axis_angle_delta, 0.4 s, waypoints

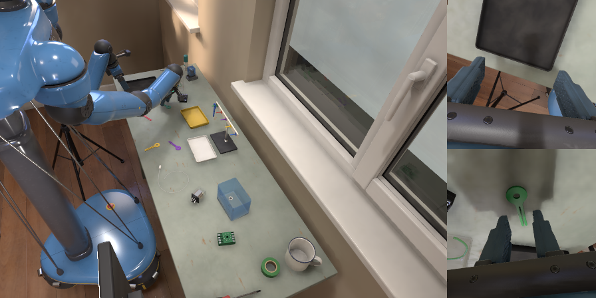R 499 268 27, -17 35 -92, -90 -44 0, 32. L 343 425 101, 27 21 -94, 1 -98 -21, 94. Base. Camera 88 -947 1007, 38 58 -72, 87 -50 6

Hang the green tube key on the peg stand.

right position: -0.2 0.5 -1.1; rotation: 0.61 -0.67 -0.44 0.2
left position: 0.0 0.0 0.0
